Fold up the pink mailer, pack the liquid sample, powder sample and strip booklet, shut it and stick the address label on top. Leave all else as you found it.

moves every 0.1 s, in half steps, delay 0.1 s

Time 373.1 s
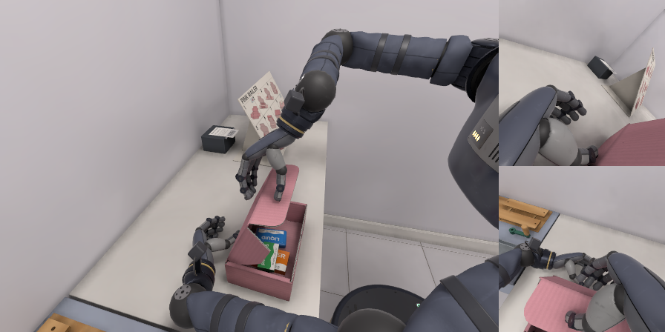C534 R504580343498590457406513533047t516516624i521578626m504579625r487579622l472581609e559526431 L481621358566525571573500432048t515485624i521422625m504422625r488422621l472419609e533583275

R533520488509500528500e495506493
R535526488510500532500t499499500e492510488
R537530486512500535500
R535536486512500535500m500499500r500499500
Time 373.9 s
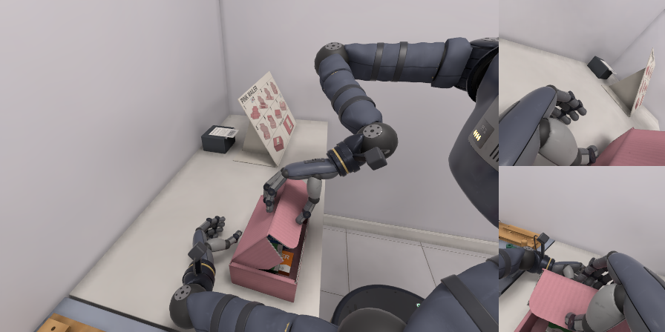C534 R515589339462587469409471531050t515514625i521578626m504578625r487579622l472581609e555534424 L481621358566525571573500432048t515485624i521422625m504422625r488422621l472419609e533583275

hold
R502502500503502507500t499502500e496498491 L504500501500502498500
R504502499505504515500 L506500501
R507502497507504519500t499503499 L508500503500504500500
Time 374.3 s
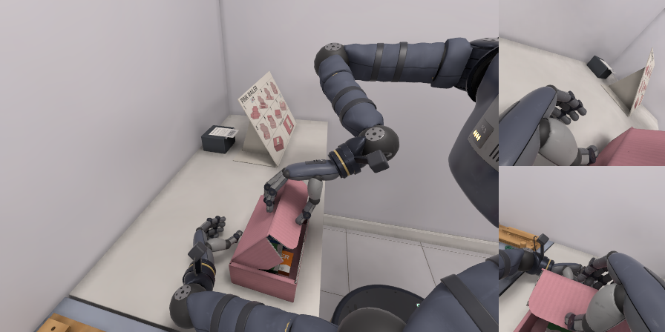C534 R515589339457585471412466532049t515514625i521578626m504578625r487579622l472581609e554534423 L482620358567524570573499431048t515485624i521422625m504422625r488422621l472419609e533583275

R507504497507502519500 L508500501
R506510499505502515500
R507520497504502509500t500502500e496528487 L502500500
R505526497503500507500t499502500e501538494
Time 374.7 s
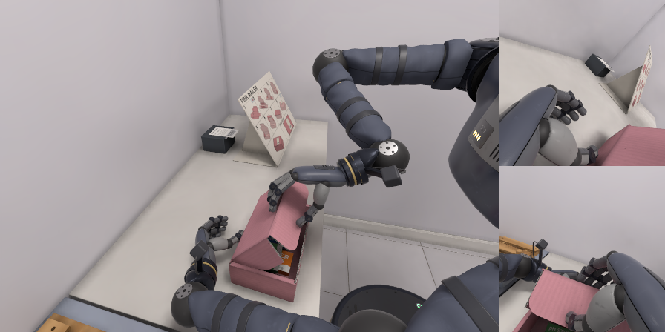C534 R516591339447581474416456532048t515515624i521578626m504578625r487579622l472581609e553538419 L483620358568524569572500430048t515485624i521422625m504422625r488422621l472419609e533583275

R504530499503500507500e503544492
R502532500503500507500e506548499
R500532500e511552506
R495528503500500500500t499503500
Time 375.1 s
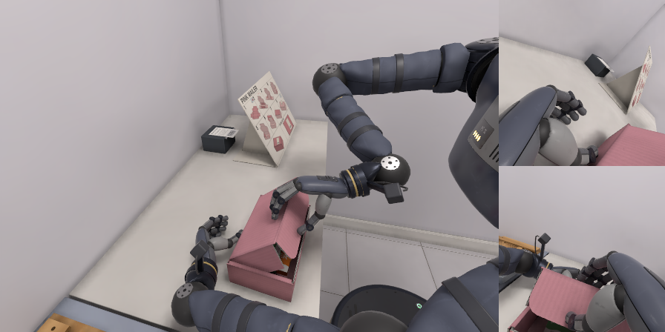C534 R517597338444579476418452530049t515515624i521578626m504578625r487579622l472581609e555548419 L483620358568524569572500430048t515485624i521422625m504422625r488422621l472419609e533583274

R491524504499500496500r500500499
R487520506497502491500
R487514506496502489500
R485510505496500489500t499504501r500499500
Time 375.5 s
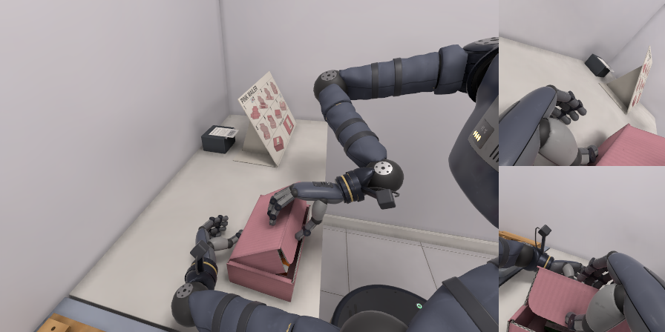C534 R515600339448582474416457532049t515514624i521578626m504579625r487580621l472581609e556550421 L483620358568524569572500430048t515484624i521422625m504422625r488422621l472419609e533583275

R487508506496500489500 Lt500501501
R489504504497500491500m499500500
Rr500498501
Rt499506499
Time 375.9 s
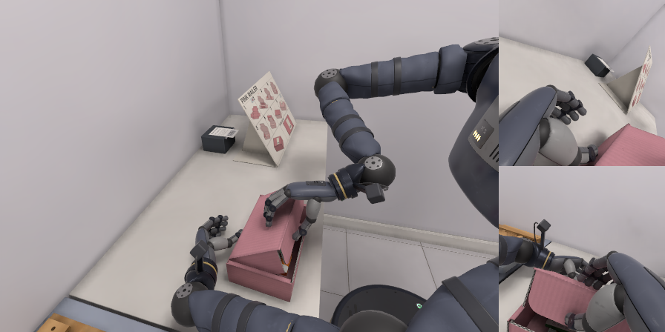C534 R514601340453584473413462532050t515514625i521578626m504579625r488579621l472581609e556550422 L483620358568524569572500430047t515483625i521422625m504422625r488422621l472419609e533583275

R498504502
Rt500506499 Lt500503500
R500510500501500506500m500499501
R504516499504500511500t500506499
R507524497507500518500m501499500e503534484 Lt500504500
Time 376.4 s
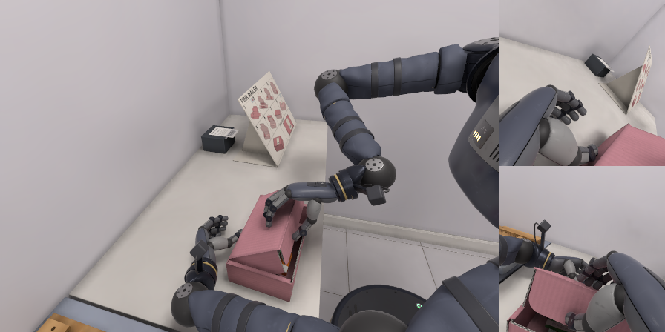C534 R515602339449582474415458531049t515515625i521578626m503579626r488580622l472581609e556551421 L483620358568524569572500430047t515483625i521422625m504422625r488422621l472419609e533583275

R509530497508502522500t499506499e509552485
R509532497510502524500r500497500e515564484
R507530497508500522500m500499500e518560489 Lt500504500
R500516498503502509500t499506499e520548502
